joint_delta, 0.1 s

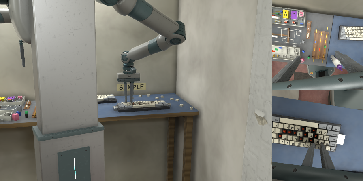R joints 9 67 -41 103 58 -67 -135, 403 -499 842, 0 0 -100, 26 97 0, 21. L joints 77 14 -87 96 77 -91 81, 568 -18 1073, 0 0 -100, 0 -100 0, 128. Torso joints 917. Base. Camera -1197 267 1334, 87 -44 -24, -45 -89 0

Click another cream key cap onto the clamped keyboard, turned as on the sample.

R501504501508503497504500 L500500500500500500500500 B500500500
